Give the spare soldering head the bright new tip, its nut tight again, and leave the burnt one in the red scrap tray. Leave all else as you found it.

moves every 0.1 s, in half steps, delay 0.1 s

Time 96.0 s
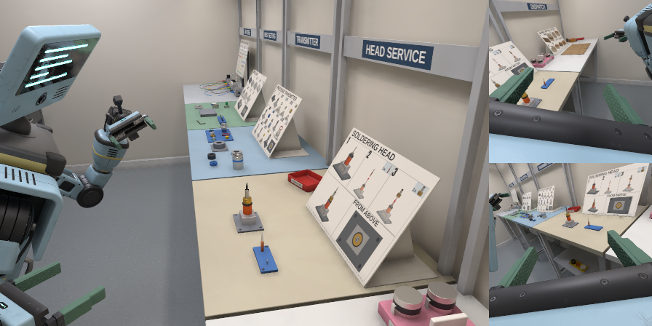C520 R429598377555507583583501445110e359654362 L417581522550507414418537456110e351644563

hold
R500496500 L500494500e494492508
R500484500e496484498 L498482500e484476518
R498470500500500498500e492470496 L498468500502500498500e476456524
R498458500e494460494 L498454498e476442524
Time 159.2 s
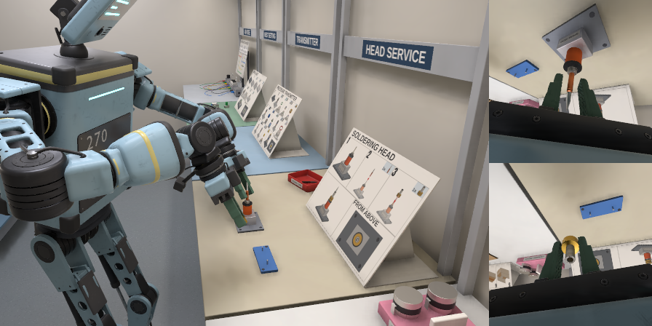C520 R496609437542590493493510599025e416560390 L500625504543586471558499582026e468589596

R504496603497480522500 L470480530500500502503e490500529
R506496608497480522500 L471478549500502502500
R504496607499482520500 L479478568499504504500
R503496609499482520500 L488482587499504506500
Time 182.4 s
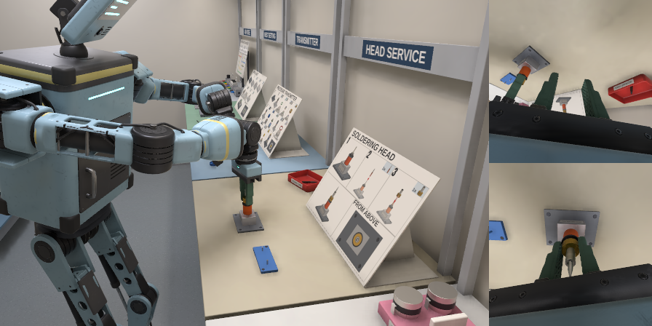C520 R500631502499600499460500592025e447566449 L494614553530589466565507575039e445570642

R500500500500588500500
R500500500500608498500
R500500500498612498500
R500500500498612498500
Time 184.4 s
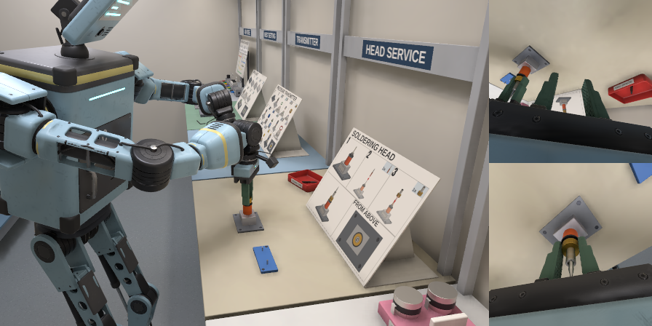C520 R500631502499600500459499409025e444577451 L494614553530589466565507575039e445570642

R498498502498612498500
R498498502500612500500
R498498502500612500500
R498496502500612500500
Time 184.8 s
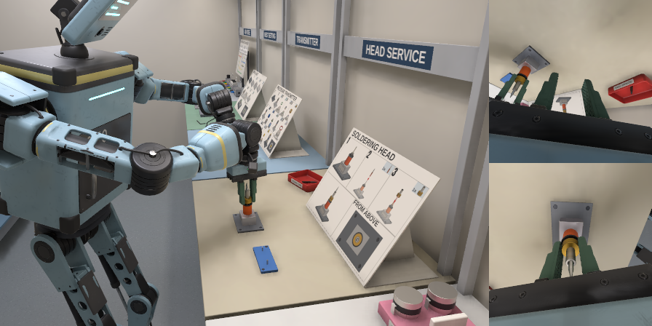C520 R500631502499600499405499470025e443580452 L494614553530589466565507575039e445570642

R500496502500606498510e490518513
R500496502500566498508
R500496502500524500500
hold
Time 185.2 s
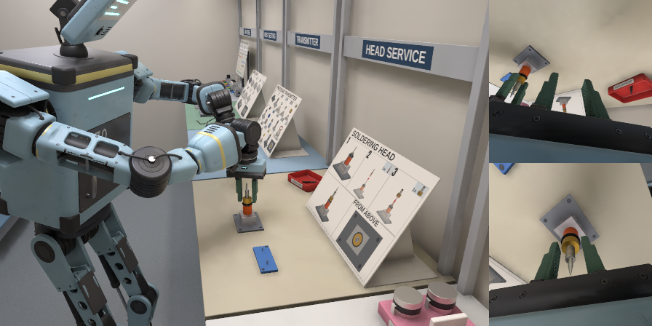C520 R500631503499600499404500529033e442583454 L494614553530589466565507575039e445570642

hold
hold
R500500500
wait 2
R500500500500454500500
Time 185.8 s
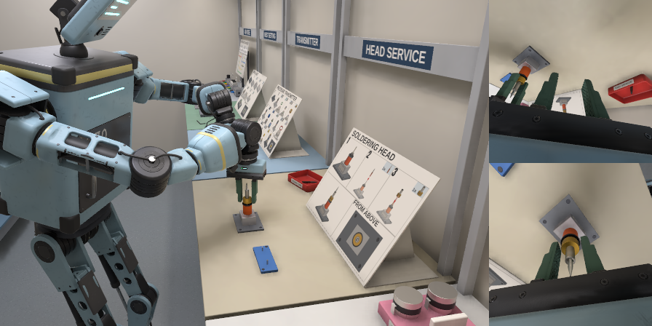C520 R500631502499600499404499529033e442583455 L494614553530589466565507575039e445570642

R500500500500408500500
R500500500502390500500
R500500500502388502500
R500500500500386502500
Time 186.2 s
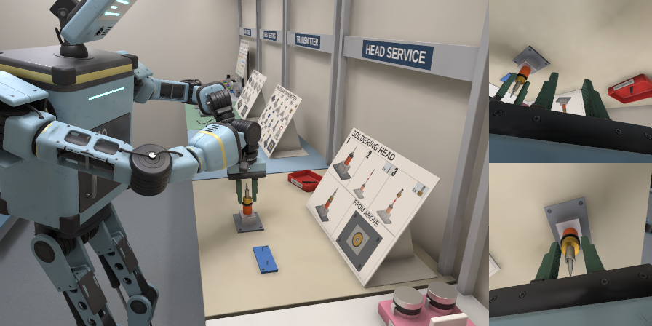C520 R500631502499600499403499477033e443580453 L494614553530589466565507575039e445570642

R500500500500388500500
R500500500500388500500
R500500500500388502500
R500500500500388502500
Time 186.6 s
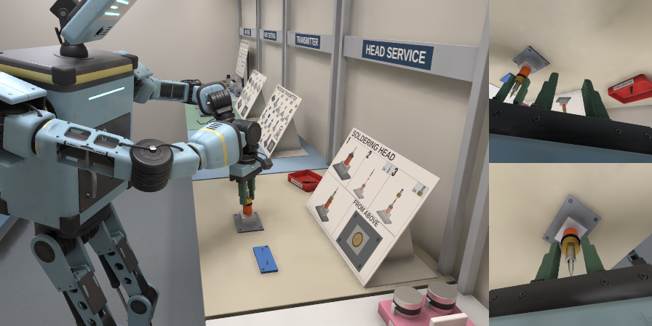C520 R500631503499600499452499412033e444577451 L494614553530589466565507575039e445570642

R500500500500388500500
R498500500500388500500
R500500500502388502500e503494496
R500500500502388502500
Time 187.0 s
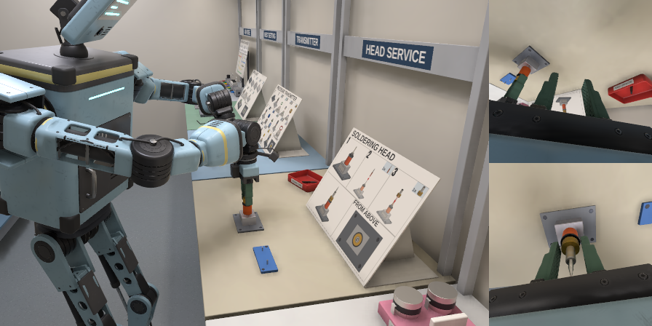C520 R500631502500600499533499406033e445573450 L494614553530589466565507575039e445570642

R500500500500388502500
R500498500500388500500
R500500500500388500500
R500500500500388502500
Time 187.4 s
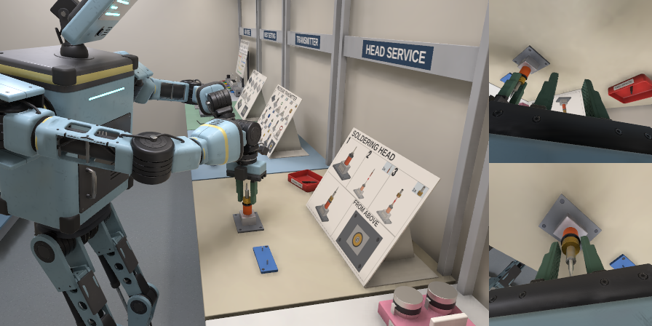C520 R500631503499600499592500461033e446572450 L494614553530589466565507575039e445570642

R500500500500388502500
R500500500500388502500
R500500500500388502500
R500500500502388502500
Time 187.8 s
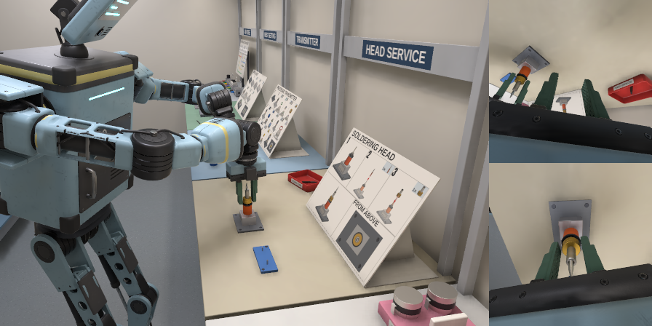C520 R500631502499600499591501542033e446569449 L494614553530589466565507575039e445570642

R500500500502388502500
R498500500500388502500
R500500500500396500500
R500498500500434500500
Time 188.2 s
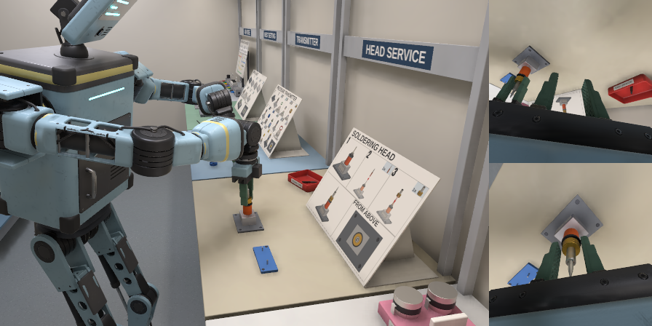C520 R500631502499600499530501595033e447567449 L494614553530589466565507575039e445570642

R500500498500476500500
R500500500
R500500500500500500481
hold
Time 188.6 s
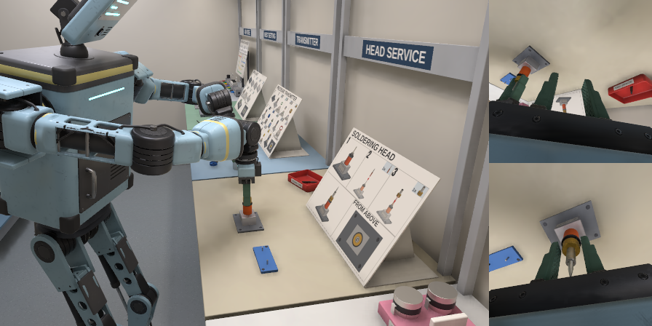C520 R500631502499600499501501600033e447567449 L494614553530589466565507575039e445570642

hold
hold
R500500500500508500500
R500500500500544500500e498510502
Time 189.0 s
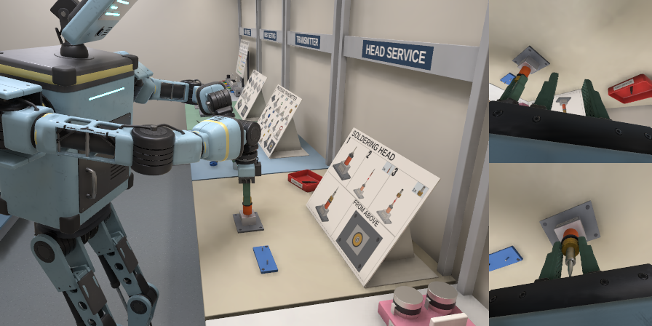C520 R500631503500600499500501600025e447567449 L494614553530589466565507575039e445570642

R500500500500584500500
R500500500500604500500
R500500498500606498500
R500500498500606498500
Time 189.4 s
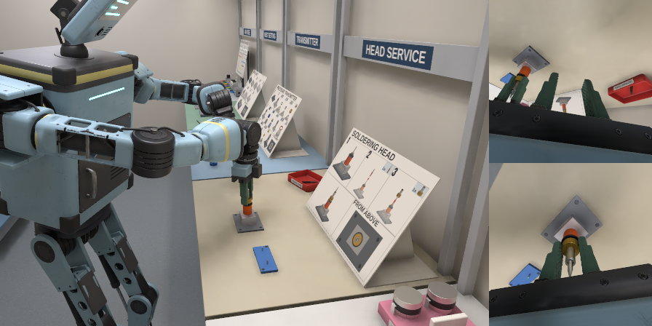C520 R500631503499600500550501587025e446568449 L494614553530589466565507575039e445570642

R500500498498608498500
R500500498498608498500
R498500498500608498500
R498500498500608498500
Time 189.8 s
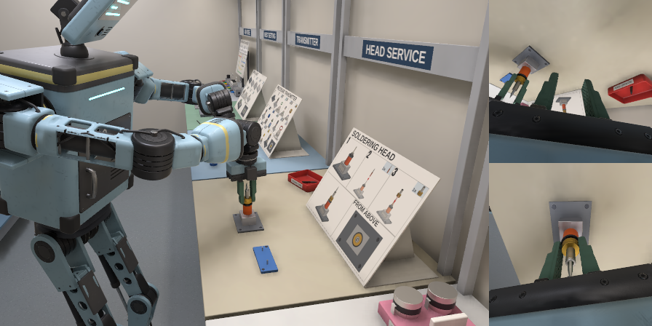C520 R500631503499600499597501525025e446570450 L494614553530589466565507575039e445570642

R498500498500606498500e496516501
R498498498500606498500
R498498498498608498500
R496498497498608500500
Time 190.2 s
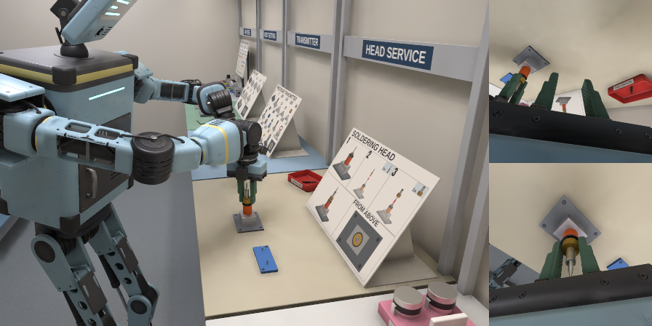C520 R500631503499600500586501449025e445572450 L494614553530589466565507575039e445570642

R496498497498606500500
R496498497498606500500
R496498499498608498500
R496498499498608498500
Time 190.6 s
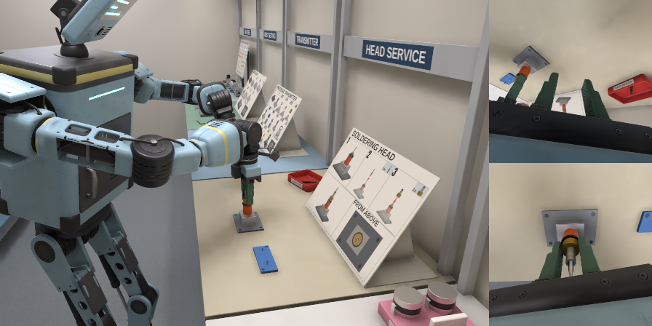C520 R500631503499600500523500403025e445574451 L494614553530589466565507575039e445570642

R496498499500604500500
R496498499500592500500
R496498501500580500500e495516507
R496498501500572500500
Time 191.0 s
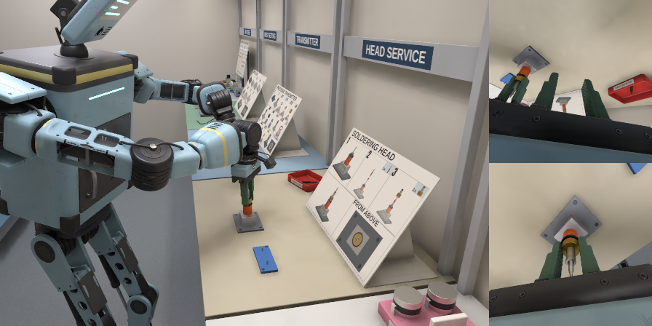C520 R500631502500600499450499413025e444576451 L494614553530589466565507575039e445570642

R498498502500568500500
R498498502500562500500
R498498502500554500500
R500498500500548500500
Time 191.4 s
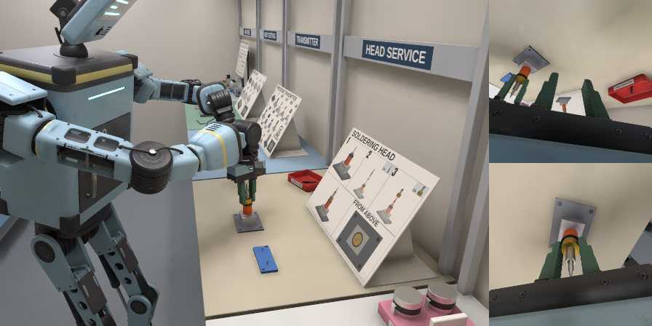C520 R500631502499600499415499448026e443579452 L494614553530589466565507575039e445570642

R500498500500544500500
R500498500500538500500
R500498500500532500500
R500498500500520500500
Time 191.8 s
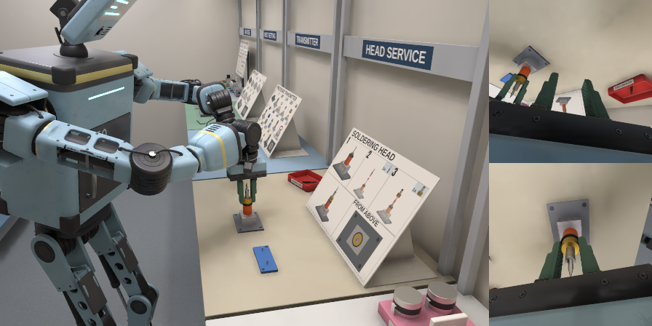C520 R500631502499600499403499476026e443580453 L494614553530589466565507575039e445570642

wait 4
R500496500
hold
hold
R500496500500502500515
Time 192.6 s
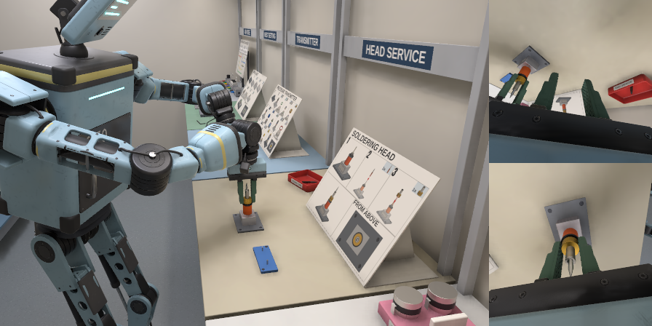C520 R500631502499600499401499484025e443580453 L494614553530589466565507575039e445570642

hold
hold
hold
R498496500
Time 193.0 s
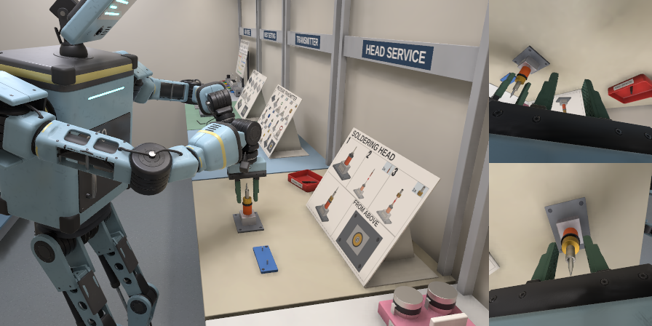C520 R500631502499600499401499485040e443580453 L494614553530589466565507575039e445570642

R498484500
R500466500500500500505
R500446500
R500432498500500498503
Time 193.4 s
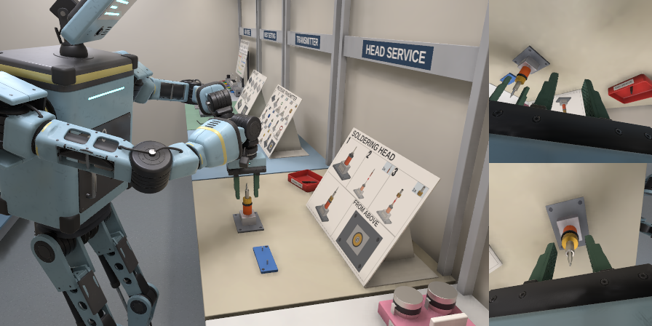C520 R500626502499600499401499485045e443579453 L494614553530589466565507575039e445570642

R497428494501498496500e511464481
R493438481499496492500e510460457
R491454464500492486500e503466432
R487474450501488478500e491488414
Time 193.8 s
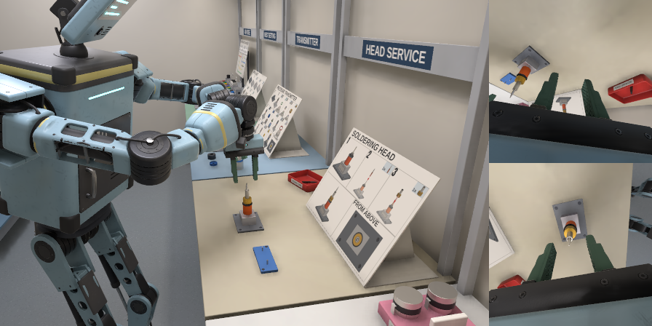C520 R499611500504600499402504483048e445571448 L494614553530589466565507575039e445570642

R482484439500484472500
R479492433500482470500
R479494431502482470500
R481494435502482470500
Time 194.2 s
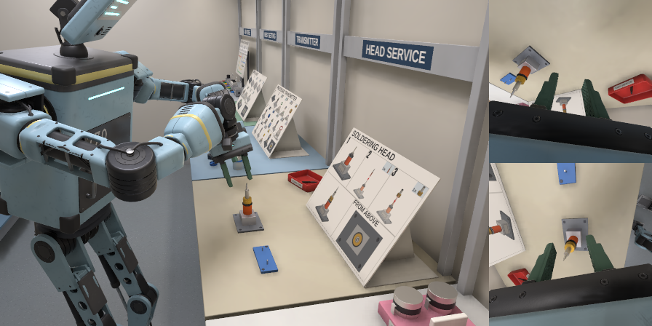C520 R495608487525597501407525471048e441571427 L494614553530589466565507575039e445570642

R482492441500484472500
R484494451499486478500
R488496466500490486500
R494498483501496492500
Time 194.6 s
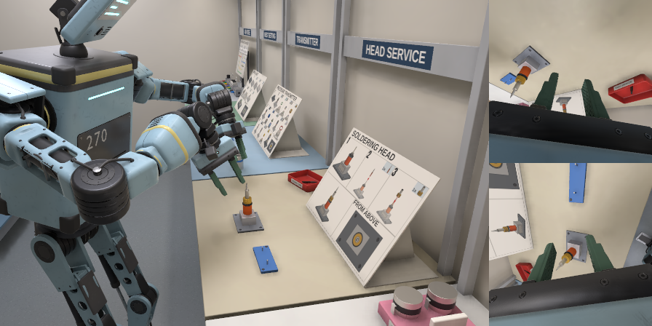C520 R491606475543590505418541461048e431574410 L494614553530589466565507575039e445570642

hold
hold
R500500500
hold
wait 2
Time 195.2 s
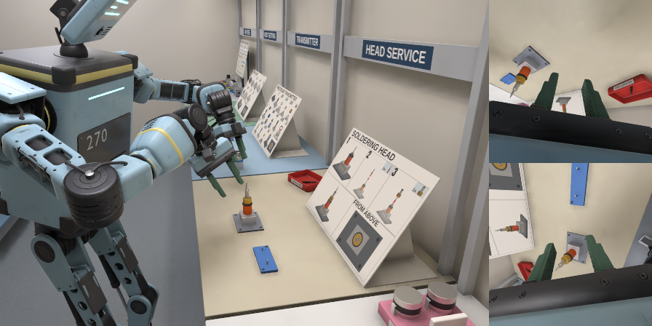C520 R491606474545589506419543461048e429574406 L494614553530589466565507575039e445570642

R502502498
hold
hold
hold
hold
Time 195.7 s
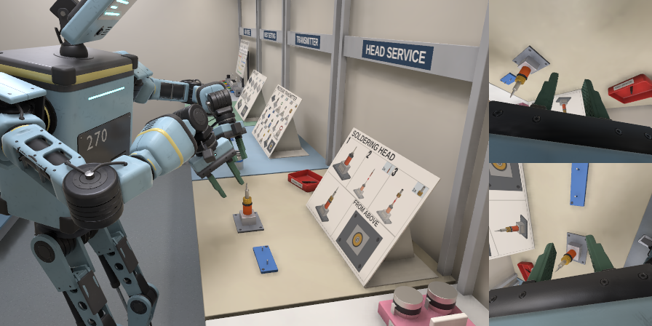C520 R491607473545589506419543461048e428574406 L494614553530589466565507575039e445570642

hold
hold
hold
hold
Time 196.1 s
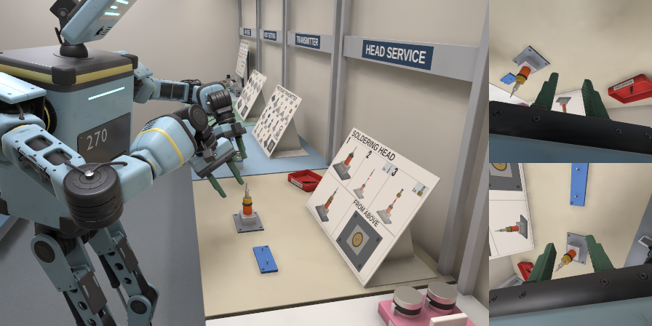C520 R491607473545589506419543461048e428574406 L494614553530589466565507575039e445570642

hold
hold
hold
hold
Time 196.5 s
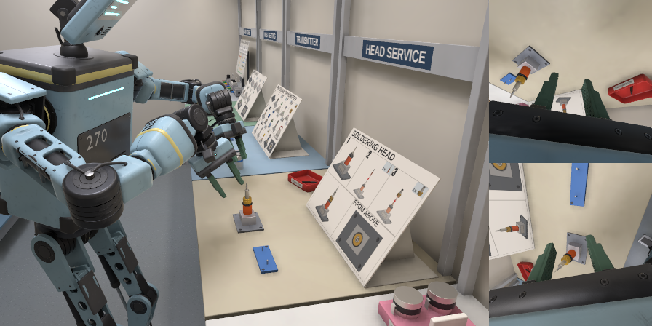C520 R491607473545589506419543461048e428574406 L494614553530589466565507575039e445570642

done
